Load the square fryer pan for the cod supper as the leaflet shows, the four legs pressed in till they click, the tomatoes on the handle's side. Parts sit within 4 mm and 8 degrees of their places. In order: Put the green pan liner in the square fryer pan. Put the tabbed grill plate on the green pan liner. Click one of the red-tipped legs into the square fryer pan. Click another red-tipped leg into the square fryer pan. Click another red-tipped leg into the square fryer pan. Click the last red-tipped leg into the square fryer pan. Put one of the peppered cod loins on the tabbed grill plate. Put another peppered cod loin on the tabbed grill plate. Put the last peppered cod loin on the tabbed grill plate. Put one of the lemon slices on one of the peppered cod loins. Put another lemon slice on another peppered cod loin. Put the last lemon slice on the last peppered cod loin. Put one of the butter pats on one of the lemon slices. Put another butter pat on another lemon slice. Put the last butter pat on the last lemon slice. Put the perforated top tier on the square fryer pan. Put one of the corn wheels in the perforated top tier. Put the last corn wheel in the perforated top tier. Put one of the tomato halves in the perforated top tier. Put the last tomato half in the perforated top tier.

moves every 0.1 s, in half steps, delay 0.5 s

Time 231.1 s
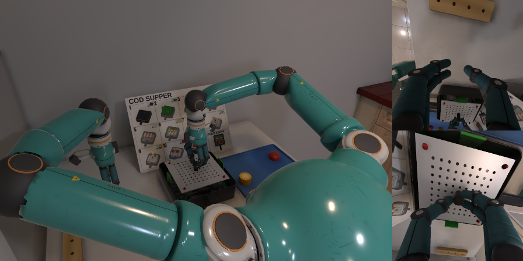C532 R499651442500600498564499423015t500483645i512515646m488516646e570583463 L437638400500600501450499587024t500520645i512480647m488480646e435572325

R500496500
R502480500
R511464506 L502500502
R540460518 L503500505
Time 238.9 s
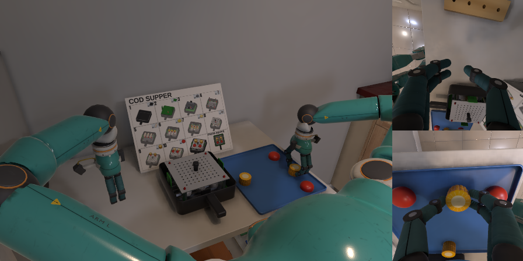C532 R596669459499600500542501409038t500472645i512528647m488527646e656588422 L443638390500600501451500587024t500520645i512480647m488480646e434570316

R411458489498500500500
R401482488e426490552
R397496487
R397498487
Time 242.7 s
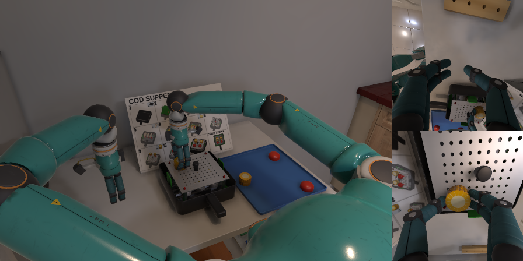C532 R485654446499600499541500409038t500472645i512527646m488527646e558594432 L443638390500600501451499587024t500520645i512480647m488480646e434570316

Rt500497500i500504500m500504500
Rt500495500i500506500m500506500
Rt500496500i500504500
Rm500503500
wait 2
R502490500
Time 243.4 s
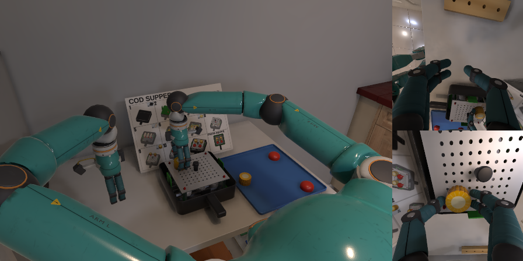C532 R485654446500600499541500409046t500468645i512531647m488530647e558594432 L443638390500600501451500587024t500520645i512480647m488480646e434570316

R504470501
R520452501
R548444501
R577454501
R597476501
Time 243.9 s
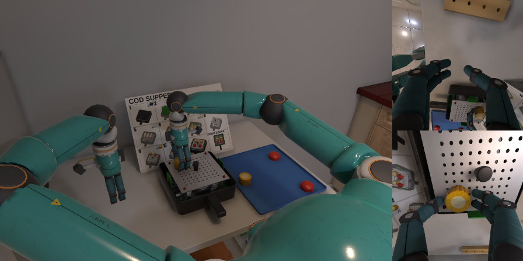C532 R485654446499600499541500409052t500465645i512534647m488534647e558594432 L443638390500600501451499587024t500520645i512480647m488480646e434570316

R605494501
R603500500500498498500e604484523
R605498503
R605498503
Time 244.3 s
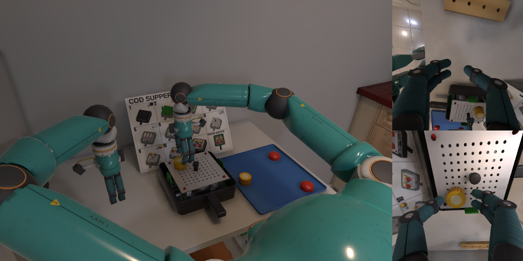C532 R490645446499600500541500409052t500465645i512534647m488534647e564589434 L443638390501600501451499587024t500520645i512480647m488480646e434570316

R603508502
R601518502
R587532500
R563548501
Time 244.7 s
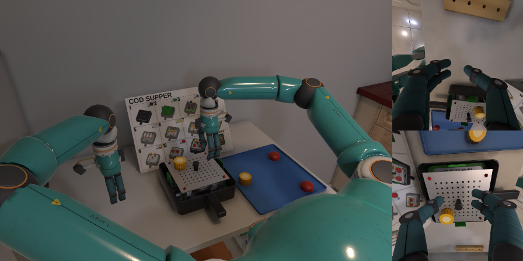C532 R512642446499600501541501409052t500465645i512534647m488534647e587584442 L443638390501600501451500587024t500520645i512480647m488480646e434570316

R538560501
R522568501
R510562501
R504544501e495512503
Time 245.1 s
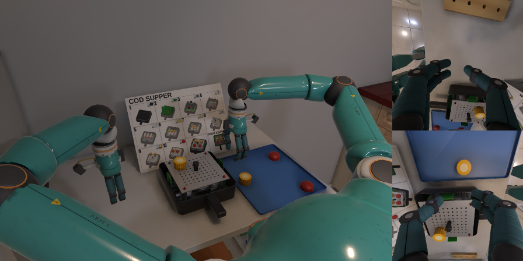C532 R535643447499600501542501409052t500465645i512534647m488534647e610584442 L443638390501600501451499587024t500520645i512480647m488480646e434570316

R500526500
hold
R500502500
hold
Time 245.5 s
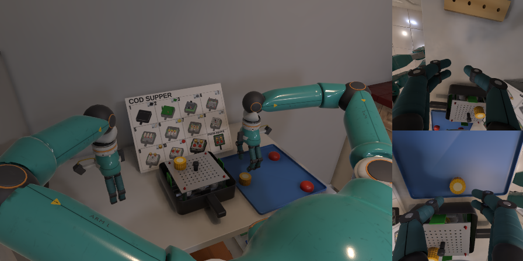C532 R545656447500600500542500409052t500465645i512534647m488534647e619589442 L443638390500600501451499587024t500520645i512480647m488480646e434570316

hold
hold
R500512500
R500526500
